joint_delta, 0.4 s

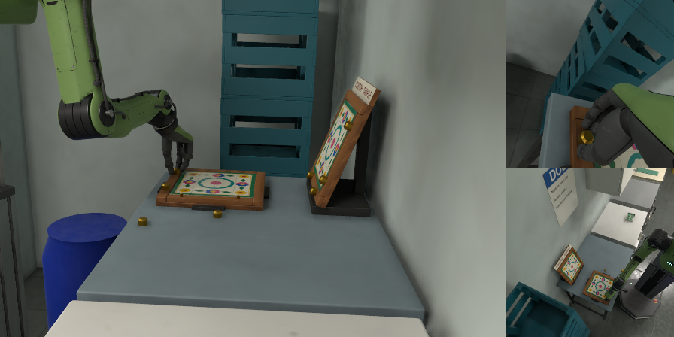R joints -9 10 102 -57 16, 436 -230 881, 0 0 -100, 98 -20 0, 24, tips 15 28 124, 24 66 126, 7 67 126, -11 42 61. Torso joints 884. Base. Camera -822 -852 1283, 92 29 -27, 31 -95 3

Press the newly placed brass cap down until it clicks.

R498502522479501501t500500500i500500500m500500500r501498505 B500500500
